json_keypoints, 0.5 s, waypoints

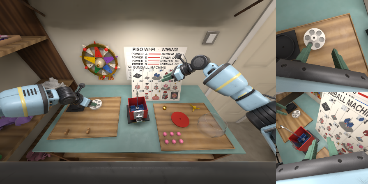R 612 -172 274, 35 63 -70, 87 -49 0, 29. L 543 336 112, 49 -13 -86, -41 -91 -10, 62. Base. Head 0 44. Camera 120 0 627, 72 0 -70, 0 -100 0
{"right": {"points": [569.5, -247.4, 357.4, 590.0, -160.2, 274.0, 633.0, -184.3, 273.9]}, "left": {"points": [484.1, 352.2, 215.4, 525.7, 299.3, 107.9, 559.5, 373.5, 115.8]}, "base": [0.0, 0.0, 0.000], "head": [0.000, 0.770]}

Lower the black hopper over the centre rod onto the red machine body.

{"right": {"points": [569.7, -247.5, 356.6, 590.1, -160.2, 273.1, 633.1, -184.3, 272.9]}, "left": {"points": [496.3, 456.6, 191.2, 566.7, 410.1, 95.7, 574.9, 495.5, 98.7]}}
